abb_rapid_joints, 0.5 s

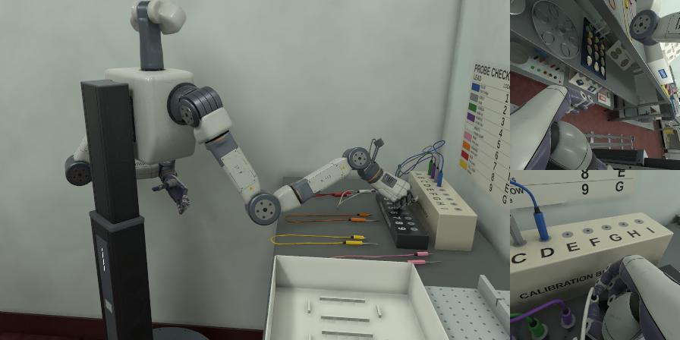R joints 17 24 27 92 -6 -71 71, 560 -613 62, 57 -1 -82, 3 -100 4, 2, tips 18 34 106, 19 57 108, 7 45 62, -10 43 55, -22 42 50. L joints -35 16 -11 125 79 -93 18, 98 27 15, -83 -56 -4, -51 73 46, 96, tips 15 12 123, 21 -106 124, 4 -106 125, -13 -107 122, -28 -104 102. Torso joints 770. Base. Camera -656 -1246 591, 64 70 -31, 74 -67 1
T_ROB_R: MoveAbsJ [16.6,23.9,26.8,91.7,-6.5,-70.8,71.1], vmax, fine, tool0;
T_ROB_R: g_MoveTo 2.1;
T_ROB_R: Set_thumb [18.3,34.2,106.1];
T_ROB_R: Set_index [19.5,57.1,108.1];
T_ROB_R: Set_middle [6.6,45.4,62.4];
T_ROB_R: Set_ring [-10.4,43.3,55.3];
T_ROB_R: Set_little [-22.1,42.0,50.3];
T_ROB_L: MoveAbsJ [-34.5,16.2,-11.5,124.7,78.7,-92.7,17.6], vmax, fine, tool0;
T_ROB_L: g_MoveTo 96.0;
T_ROB_L: Set_thumb [15.0,12.0,123.1];
T_ROB_L: Set_index [21.1,-105.6,124.2];
T_ROB_L: Set_middle [4.0,-106.2,125.3];
T_ROB_L: Set_ring [-12.6,-106.9,121.5];
T_ROB_L: Set_little [-28.2,-104.4,102.2];
Set_torso [770.4];
Set_base [0.0,0.0,0.0];

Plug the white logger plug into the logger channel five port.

T_ROB_R: MoveAbsJ [16.5,23.8,26.7,91.0,-6.6,-70.3,71.2], vmax, fine, tool0;
T_ROB_R: g_MoveTo 0.0;
T_ROB_R: Set_thumb [19.8,54.1,94.1];
T_ROB_R: Set_index [22.4,38.1,94.9];
T_ROB_R: Set_middle [6.6,45.4,62.5];
T_ROB_R: Set_ring [-10.5,43.5,55.2];
T_ROB_R: Set_little [-22.0,42.0,51.2];
T_ROB_L: MoveAbsJ [-34.4,16.1,-11.5,124.7,78.6,-92.7,17.8], vmax, fine, tool0;
Set_base [0.1,0.0,0.0];
